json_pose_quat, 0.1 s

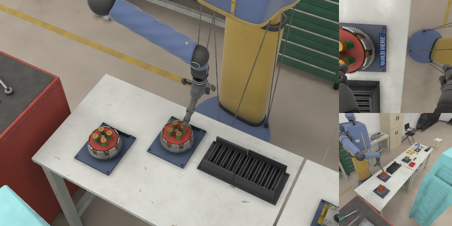R 473 105 108, -1 0 -100, -99 -17 1, 152, tips 0 -119 156, 15 119 160, -15 119 160. Base. Camera 1534 888 1749, -46 -42 -79, -65 76 -3
{"arm": {"position": [0.473, 0.105, 0.108], "rotation": [0.006, 0.764, -0.645, -0.004], "gripper": 0.152, "thumb": [0.000, -0.119, 0.156], "index": [0.015, 0.119, 0.160], "middle": [-0.015, 0.119, 0.160]}, "base": [0.000, 0.000, 0.000]}

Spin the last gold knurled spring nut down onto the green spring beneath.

{"arm": {"position": [0.489, 0.116, 0.104], "rotation": [0.023, 0.767, -0.641, -0.017], "thumb": [0.000, -0.111, 0.162], "middle": [-0.015, 0.118, 0.160]}}
